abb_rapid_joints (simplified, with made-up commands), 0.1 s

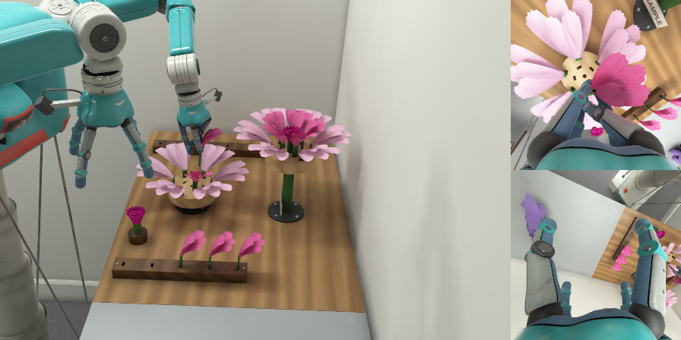R joints 106 44 -77 74 -71 100 143, 512 -152 447, 0 0 -100, 0 100 0, 126, tips 0 -73 123, 72 0 123, 0 72 123, -72 0 123. L joints 67 85 -84 127 71 -67 -93, 376 368 184, 16 8 -98, 89 42 18, 0, tips 0 -22 112, 12 0 129, 0 -27 132, -7 0 126. Torso joints 548. Base. Camera 1065 -817 946, -35 78 -52, 90 43 4
T_ROB_R: MoveAbsJ [105.5,44.2,-76.6,73.6,-70.7,99.7,143.1], v10, fine, tool0;
T_ROB_R: g_MoveTo 126.1;
T_ROB_R: Set_thumb [0.0,-72.7,123.2];
T_ROB_R: Set_index [72.4,0.0,123.3];
T_ROB_R: Set_middle [0.0,72.5,123.2];
T_ROB_R: Set_ring [-72.4,0.0,123.3];
T_ROB_L: MoveAbsJ [66.8,84.9,-84.3,127.1,71.2,-67.1,-93.0], v10, fine, tool0;
T_ROB_L: g_MoveTo 0.0;
T_ROB_L: Set_thumb [0.0,-21.9,111.9];
T_ROB_L: Set_index [12.1,0.0,129.4];
T_ROB_L: Set_middle [0.0,-27.4,132.1];
T_ROB_L: Set_ring [-6.8,0.0,126.4];
Set_torso [547.7];
Set_base [0.0,0.0,0.0];

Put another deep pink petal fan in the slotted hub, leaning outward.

T_ROB_R: MoveAbsJ [105.6,44.3,-76.6,73.6,-70.7,99.7,143.1], v10, fine, tool0;
T_ROB_R: Set_thumb [0.0,-72.5,123.2];
T_ROB_R: Set_index [72.3,0.0,123.3];
T_ROB_R: Set_middle [0.0,72.3,123.3];
T_ROB_R: Set_ring [-72.3,0.0,123.3];
T_ROB_L: MoveAbsJ [64.9,82.1,-87.8,124.8,66.3,-63.9,-90.9], v200, fine, tool0;
T_ROB_L: Set_thumb [0.0,-24.5,109.5];
T_ROB_L: Set_index [3.7,0.0,126.4];
T_ROB_L: Set_middle [0.0,-18.1,130.7];
T_ROB_L: Set_ring [2.6,0.0,121.7];
Set_base [-0.1,0.0,0.0];
